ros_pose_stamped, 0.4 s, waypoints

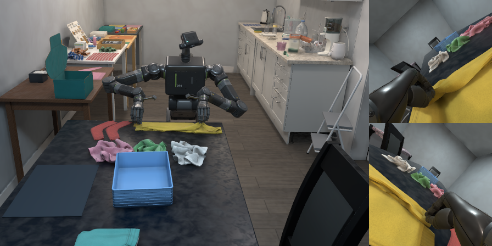R 570 -284 796, 47 2 -88, 88 4 47, 0, tips 14 43 125, 21 51 126, 4 50 125, -12 51 122, -28 53 109. L 575 84 809, 47 -4 -88, -88 7 -47, 0, tips 18 -48 121, 16 -60 126, 4 -52 124, -12 -50 122, -28 -53 110. Base. Camera 2671 -64 1632, -93 2 -37, 2 100 2
right_pose: {position: {x: 0.5699, y: -0.2837, z: 0.7957}, orientation: {x: 0.672, y: 0.700, z: 0.175, w: 0.168}}
right_gripper: {position: 0.0000}
right_thumb: {thumb_x: 0.0143, thumb_y: 0.0429, thumb_z: 0.1246}
right_index: {index_x: 0.0213, index_y: 0.0514, index_z: 0.1259}
right_middle: {middle_x: 0.0039, middle_y: 0.0504, middle_z: 0.1254}
right_ring: {ring_x: -0.0121, ring_y: 0.0510, ring_z: 0.1217}
right_little: {little_x: -0.0276, little_y: 0.0531, little_z: 0.1092}
left_pose: {position: {x: 0.5751, y: 0.0843, z: 0.8091}, orientation: {x: -0.658, y: 0.713, z: -0.178, w: 0.164}}
left_gripper: {position: 0.0000}
left_thumb: {thumb_x: 0.0178, thumb_y: -0.0484, thumb_z: 0.1211}
left_index: {index_x: 0.0161, index_y: -0.0595, index_z: 0.1258}
left_middle: {middle_x: 0.0042, middle_y: -0.0523, middle_z: 0.1236}
left_ring: {ring_x: -0.0121, ring_y: -0.0505, ring_z: 0.1216}
left_little: {little_x: -0.0277, little_y: -0.0531, little_z: 0.1096}
base: {forward: 0.0000, left: 0.0000, turn_left: 0.000}

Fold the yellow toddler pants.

right_pose: {position: {x: 0.5698, y: -0.2837, z: 0.7972}, orientation: {x: 0.672, y: 0.700, z: 0.175, w: 0.168}}
right_thumb: {thumb_x: 0.0137, thumb_y: 0.0435, thumb_z: 0.1231}
right_index: {index_x: 0.0231, index_y: 0.0551, index_z: 0.1265}
right_middle: {middle_x: 0.0041, middle_y: 0.0498, middle_z: 0.1249}
right_ring: {ring_x: -0.0126, ring_y: 0.0509, ring_z: 0.1217}
right_little: {little_x: -0.0275, little_y: 0.0532, little_z: 0.1092}
left_pose: {position: {x: 0.5767, y: 0.0848, z: 0.8106}, orientation: {x: -0.658, y: 0.713, z: -0.178, w: 0.163}}
left_thumb: {thumb_x: 0.0197, thumb_y: -0.0708, thumb_z: 0.1080}
left_index: {index_x: 0.0193, index_y: -0.0380, index_z: 0.1170}
left_middle: {middle_x: 0.0045, middle_y: -0.0475, middle_z: 0.1211}
left_ring: {ring_x: -0.0121, ring_y: -0.0512, ring_z: 0.1216}
